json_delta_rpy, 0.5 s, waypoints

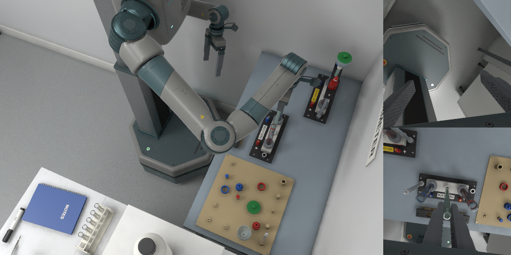R 578 -88 1039, 0 0 -100, 1 -100 0, 13. L 200 117 837, 3 -39 -92, 71 -64 29, 128. Base. Camera 635 -850 2309, -24 38 -89, 91 41 -6

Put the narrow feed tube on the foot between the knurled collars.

{"right": {"position": {"x": 0.0, "y": 0.0, "z": -18.0}, "rotation": {"roll": 0.0, "pitch": -0.3, "yaw": 0.0}, "grip": 0.00}, "left": {"position": {"x": 0.0, "y": -0.2, "z": 0.1}, "rotation": {"roll": 0.1, "pitch": 0.1, "yaw": -0.5}}, "base": {"forward": -0.2, "left": -0.5, "turn_left": 0.0}}
